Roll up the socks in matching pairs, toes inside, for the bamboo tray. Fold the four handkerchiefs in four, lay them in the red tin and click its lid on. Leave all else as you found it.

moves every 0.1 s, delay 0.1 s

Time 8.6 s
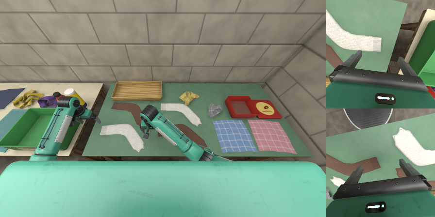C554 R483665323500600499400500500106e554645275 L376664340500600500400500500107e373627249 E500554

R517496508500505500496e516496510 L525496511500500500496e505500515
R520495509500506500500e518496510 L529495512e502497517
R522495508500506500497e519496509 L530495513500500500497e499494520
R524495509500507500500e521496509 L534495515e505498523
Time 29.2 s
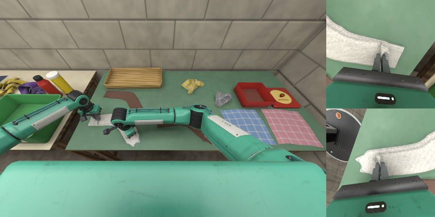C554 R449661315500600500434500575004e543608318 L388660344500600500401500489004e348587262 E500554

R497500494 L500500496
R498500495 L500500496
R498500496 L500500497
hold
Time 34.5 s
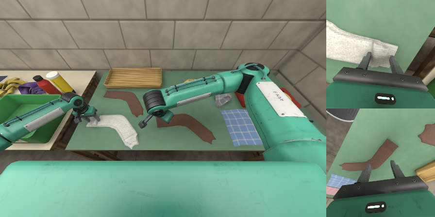C554 R503625326518595526419499558059e581565335 L381660342500600500401500489056e346583259 E500554

R511495502e508494499
hold
hold
hold
hold
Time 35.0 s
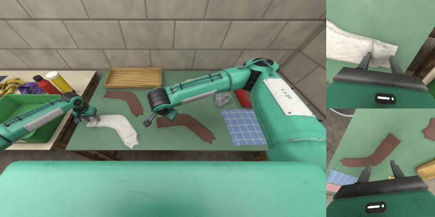C554 R506623327519594527418500557059e586561335 L381660342500600500401500489056e346583259 E500554

hold
R500500499501499500500
R499500501501498501500
R498499503501497501500
R497499506502495502500
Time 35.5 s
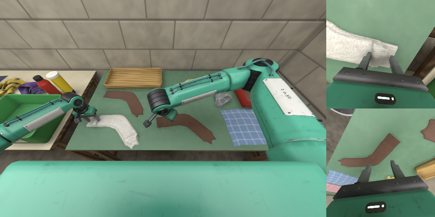C554 R506623328518594528417499556059e585561335 L381660342500600500401500489056e346583259 E500554

R495500508503493502500e504506499
R494500510503491503500e505507498
R493499513504490503500e505506498
R492498515506488503500e506505498
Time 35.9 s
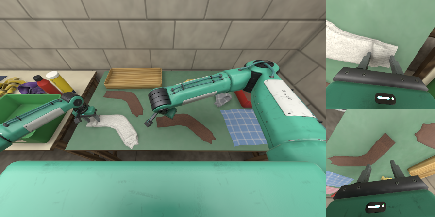C554 R503623332512593534411495546059e587562334 L381660342500600500401500489056e346583259 E500554

R491497517507486502500e506506498
R490496520508484502500e507508497
R489495521509483502500e508510496
R489493523511481501500e509510496
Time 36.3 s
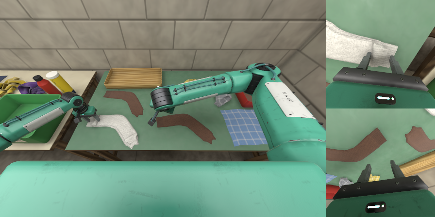C554 R499622340500590544404488525059e589564333 L381660342500600500401500489056e346583259 E500554

R490490525513480500500e509508496
R490488527516479498500e510511495
R490486527518478497500e510512494
R491484528520477495500e511510494
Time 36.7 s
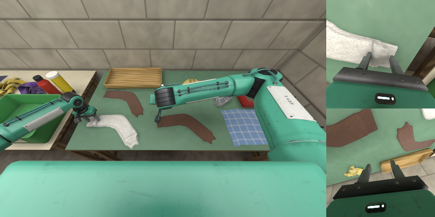C554 R493619351486579559401487493059e593568332 L381660342500600500401500489056e346584259 E500554

R492481528521477492500e511511494
R493477528524477490500e511512493
R496475527527478488500e512512492
R498473525529479485500e513512492
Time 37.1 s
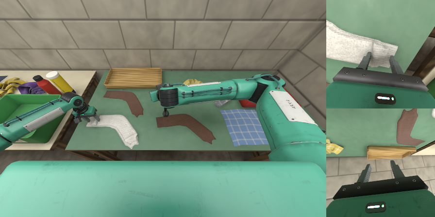C554 R490611363471560574409507459059e598573329 L381660342500600500401500489056e346583259 E500554

R499471523531480482500e514513491
R500470521533481479500e512512491
R502469518535483476500e513512490
R504468514537486474500e513512490
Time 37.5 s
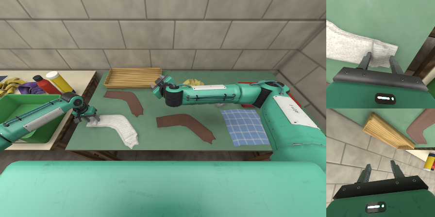C554 R489598373460532586431551449059e603577326 L381660342500600500401500489056e346583259 E500554

R506468510538488472500e513512489
R507470506540490469500e514515487
R507471503541493466500e514514487
R507473499542496465500e513512488
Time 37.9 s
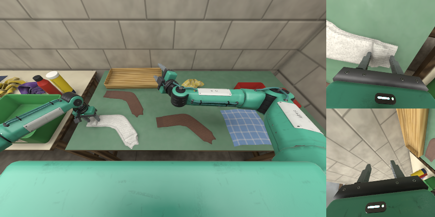C554 R490587378453505588464590476059e609582321 L381660342500600500401500489056e346583259 E500554

R507476495543498464500e513511487
R507480492543501463500e513512486
R507484490544504462500e513511486
R506489487544505462500e513510486
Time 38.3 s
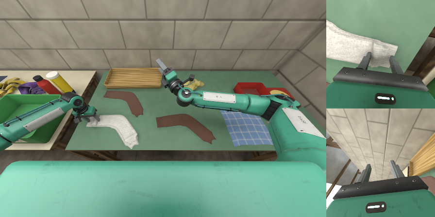C554 R493577376444476579522588543059e615587316 L381660342500600500401500489056e345583259 E500554

R506493485545507461500e513509486
R505497484545509461500e513509486
R504503483545510462500e512509486
R504507484545510462500e512508485
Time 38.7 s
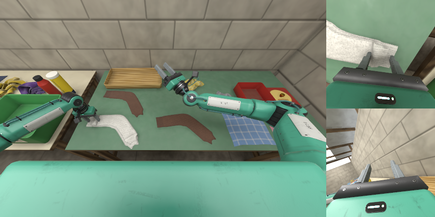C554 R495575370433463565562520576059e621590310 L381660342500600500401500489056e345583259 E500554

R504512485544511463500e511506486
R505516486544511464500e511506486
R505518487543510465500e511505487
R506522489543510465500e511504487
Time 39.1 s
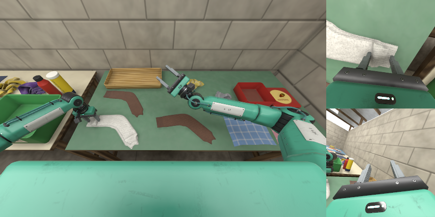C554 R497581365422464551562441552059e626593304 L381660342500600500401500489056e345583259 E500554

R507524490542510466500e510502488
R508526492540509467500e509502488
R509526494539508469500e508502489
R510528496538507470500
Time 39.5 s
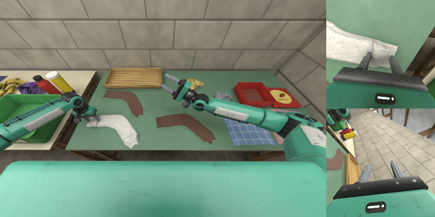C554 R499591361413476544525403496059e631595298 L381660342500600500401500489056e345583259 E500554

R511527498536507470500
R512527499533506471500
R513525500531505473500
R513524501529504475500
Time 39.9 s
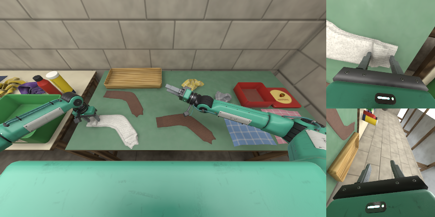C554 R504603361410491543482417446059e634596293 L381660342500600500401500489056e345583259 E500554

R513522502527503477500
R514521502525502478500
R513519502522502480500
R512516502519501482500
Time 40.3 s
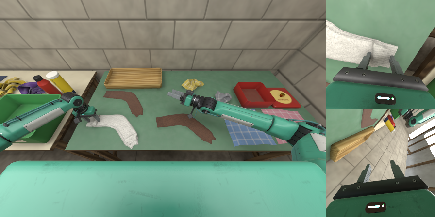C554 R510613362411504546458455422059e637596289 L381660342500600500401500489056e345583259 E500554

R512514503517501484500
R511512503515501485500
R509510502512501488500
R508507501510501490500
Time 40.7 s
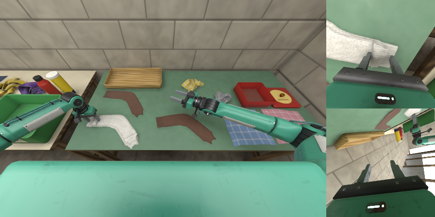C554 R514619364414512549450486415059e638596287 L381660342500600500401500489056e345583259 E500554

R506506501508500493500
R504504500505500495500
R503502500
R502500499501500499500
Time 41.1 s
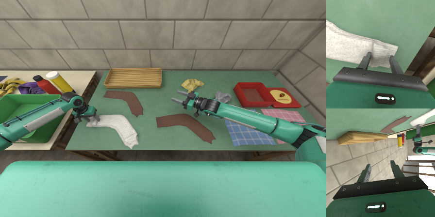C554 R516622364415515551449499414059e639596285 L381660342500600500401500489056e345583259 E500554

R501499499
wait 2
L500500499
L500501499
L501502499
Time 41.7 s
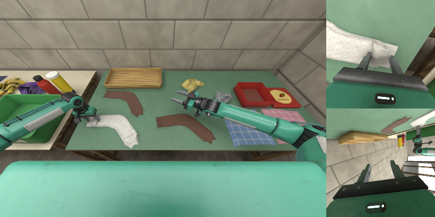C554 R516622364415515551449500414059e639596285 L381660342500600500401500489056e345583259 E500554

L501502499
hold
L500502499
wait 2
L501502499500500500495
L502502499
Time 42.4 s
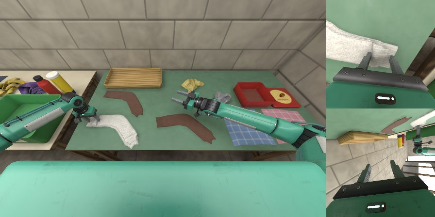C554 R516622364415515551449500414059e639596286 L381661342500600500401500489056e345584259 E500554

R500499499 L502502499500499500495
L503502499
L503502499500500501495
L504502499
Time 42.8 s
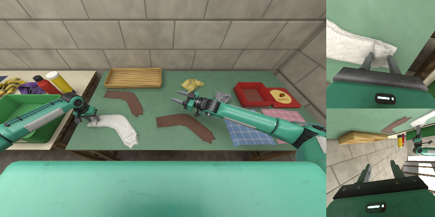C554 R516622364415515551449500414059e639596286 L381661342501600500401501489046e345584259 E500554

L504502499500500501495
L504502499500500500500
L504502499500500500496
L504503499
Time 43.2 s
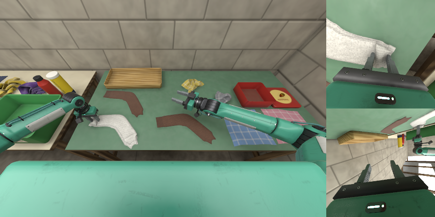C554 R516622364415515551449500414059e639596286 L383661342500600500401500489036e346584260 E500554

L504502499500500500495
L504502499
L504502499499500500495
L504502499
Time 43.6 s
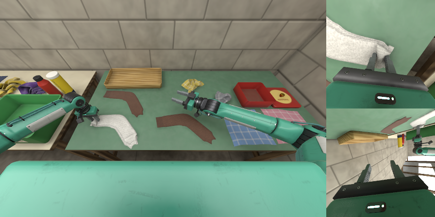C554 R516622364415515551449500414059e639596286 L384661343501600501401501489026e346585260 E500554

L504503499500500500495
L504502498
L504502498500500500492
L504502499499500500492
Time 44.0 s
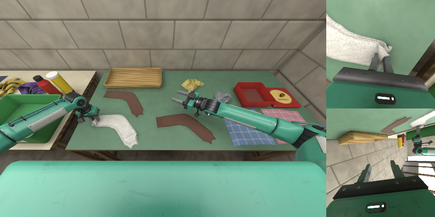C554 R516622364415515551449500414059e639596286 L385661343501600500401501489016e346585260 E500554

L503503499499500500495
L502503499500500500495
L501502498
hold
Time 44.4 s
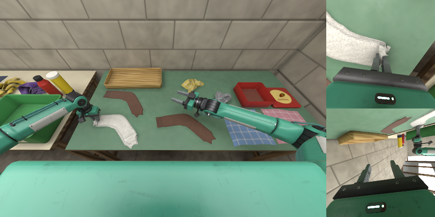C554 R516622364415515551449500414059e639596286 L386661343501600500401501489008e346586261 E500554

hold
hold
L503494499
L506487498500499499500
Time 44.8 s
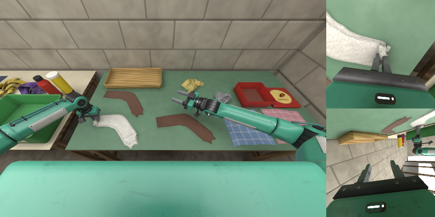C554 R516622364415515551449500414059e639596285 L386660343501600500401501489008e346586261 E500554

L508480498500499498500
L509474499500499497500
L510469499500498496500
L512467499501498496500
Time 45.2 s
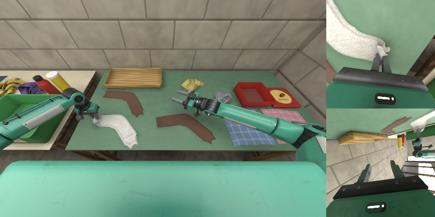C554 R516622364415515551449500414059e639596285 L390652342504600500401504488008e346583260 E500554

L512464499501498496500
L513464498500498496500
L514463499500498495500
L515464499500498495500
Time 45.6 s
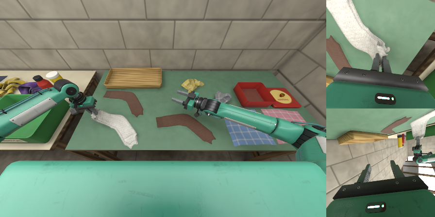C554 R516622364415515551449500414059e639596285 L395637342510599501402510485008e344579260 E500554

L514465499501498495500
L515468499501498496500
L515468499501498496500
L516470500501497497500
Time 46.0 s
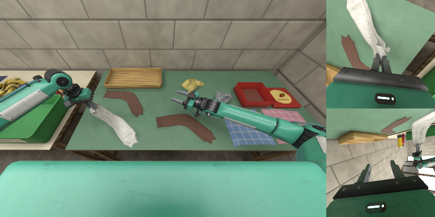C554 R516622364415515551449500414059e639596285 L401623342516599503403517482008e344577261 E500554

L516471500501496497500
L517472500501496497500
L518471500501496497500
L519471501501495496500
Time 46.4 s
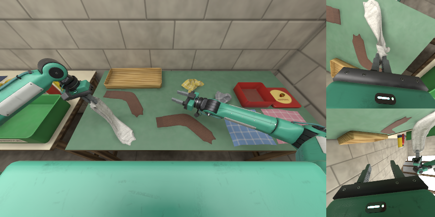C554 R516622364415515551449500414059e639596285 L408611342520598506405521477008e344576264 E500554

L519472501501495496500
L520471500501495497500
L521472500501496497500
L522472501501496496500
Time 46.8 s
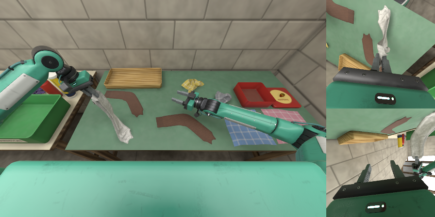C554 R516622364415515551449500414059e639596285 L416599343524597509408526471008e346577270 E500554

L522473501501495496500
L522473501502495497500
L523473501502495497500e509497521
L524473501501495496500
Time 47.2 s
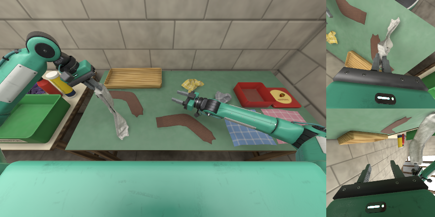C554 R516622364415515551449500414059e639596285 L425588344528595512411531466008e350577278 E500554

L523474501501495496500
L523475502501495496500
L524475502502495496500
L525475501502495496500e511491521
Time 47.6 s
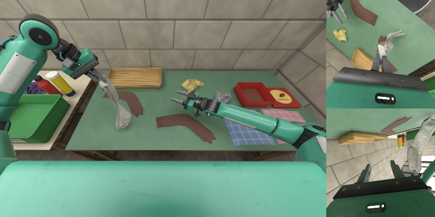C554 R516622364415515551449500414059e639596285 L433578345532593516415536460008e354576287 E500554

L525476501501494496500e509484519
L525476501501494496500e511486520
L526477502502494496500
L527477503503494497500
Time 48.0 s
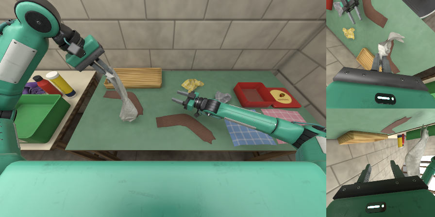C554 R516622364415515551449500414059e639596285 L445567346536591521422541454008e359571296 E500554

L530476505503493497500
L532476505503493497500
L535475506503493497500e524483527
L535475506503492497500e521473523
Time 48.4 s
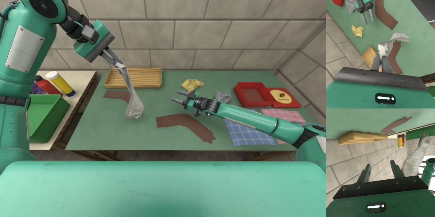C554 R516622364415515551449500414059e639596285 L458558349537589528428546448008e368566307 E500554

L537475507504491496500e522474522
L537476507504492496500
L538476508504492496500
L537476508503492497500
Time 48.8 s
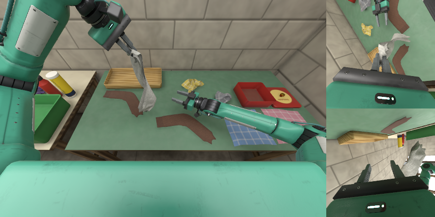C554 R516621364415515551449500414059e639596285 L473547352537585536437552442008e378556317 E500554

L536477508503491497500
L535479508504492496500
L533480507504492496500
L531481507503493497500
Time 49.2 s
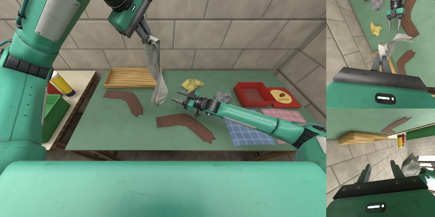C554 R516621364415515551449500414059e639596285 L489538357536582545447558438008e392548326 E500554

L529482506503494497500
L527484506503494497500
L522486505503494498500
L519488504502495498500
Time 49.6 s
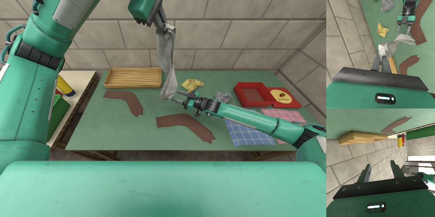C554 R516621364415515551449500414059e639596285 L501531360535579551455562435008e404541331 E500554

L515490503502497498500
L510492502501498498500
L504495500501498499500
hold
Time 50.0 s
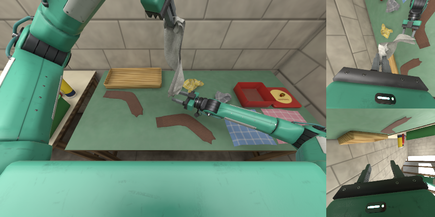C554 R516622364415515551449500414059e639596285 L507528362534577554459563434008e411537332 E500554

L499499498
hold
hold
hold
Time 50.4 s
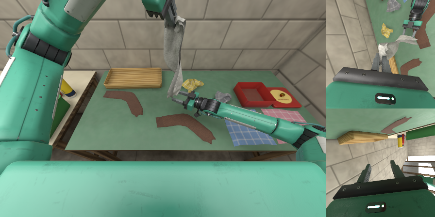C554 R516621364415515551449500414059e639596285 L507528362533577555460564435008e412537332 E500554

L498499499
L497499499
hold
hold
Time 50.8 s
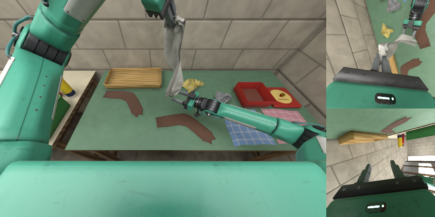C554 R516621364415515551449500414059e639596285 L507528362533577554460564435008e412537332 E500554

hold
hold
hold
hold
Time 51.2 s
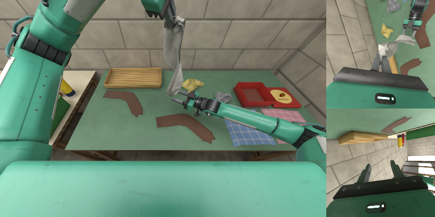C554 R516621364415515551449500414059e639596285 L507528362533577554459564435008e412537332 E500554

hold
hold
hold
hold
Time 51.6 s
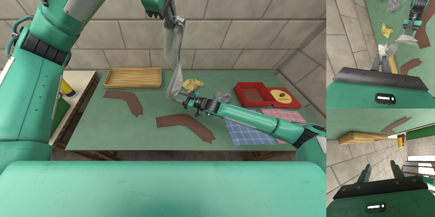C554 R516621364415515551449500414059e639596285 L507528362533577554459564435008e412537332 E500554

hold
hold
hold
hold
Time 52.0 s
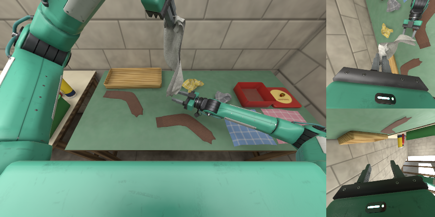C554 R516621364415515551449500414059e639596285 L507528362533577554459564435008e412537332 E500554

L498499499499499501500
L498500501499497503500e503490499
L499500502499495506500e504482498
L499500503498494507500e504475496
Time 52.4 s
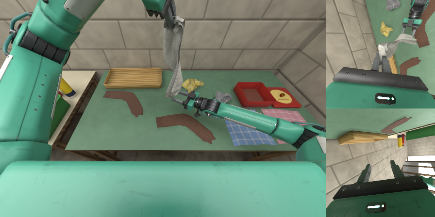C554 R516622364415515551449500414059e639596285 L506528362529579554459562433008e412535332 E500554

L498500503497493508500e505470494
L497499504497492509500e507469493
L497499504498491509500e510468492
L497500504497491510500e513469492
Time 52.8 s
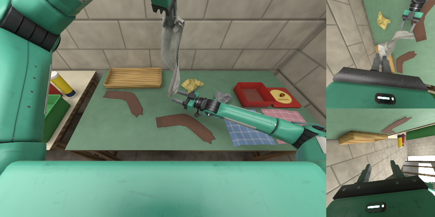C554 R516622364415515551449500414059e639596285 L506529364515583553459555427008e415523330 E500554

L497500504497491510500e516469491
L498499504497491511500e518471491
L497499504497491511500e520473490
L498499504497492510500e521475490
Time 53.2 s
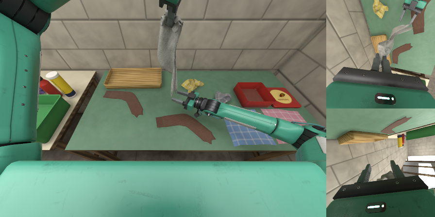C554 R516622364415515551449500414059e639596285 L506529367493587550462544418008e421510326 E500554

L497499504497492509500e521477490
L497498503498492508500e521479490
L497499503498493508500e520483491
L498499502498494507500
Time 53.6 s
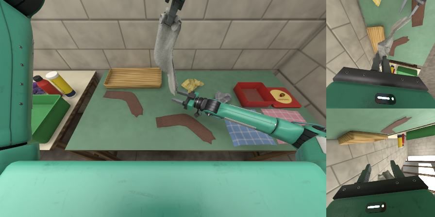C554 R516622364415515551449500414059e639596285 L505529369476586544467535413008e429499321 E500554

L498499501498496505500e515491495
L498499500499497504500
L498498499
hold
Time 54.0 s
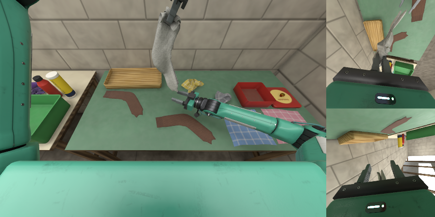C554 R516622364415515551449500414059e639596285 L505529370467585540470531410008e435495319 E500554

hold
hold
hold
hold
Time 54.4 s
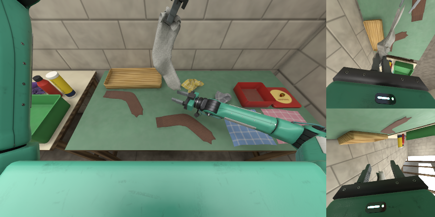C554 R516622364415515551449500414059e639596285 L505529370467585540470531410008e435495319 E500554

hold
hold
hold
hold
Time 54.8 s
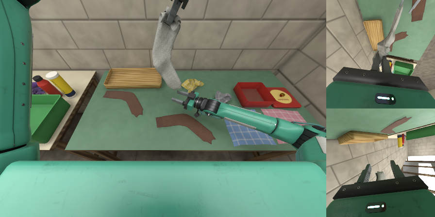C554 R516622364415515551449500414059e639596285 L505529370467585541469531410008e435495319 E500554

hold
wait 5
R497499498
R495499498499498499500
R493499497498497498500
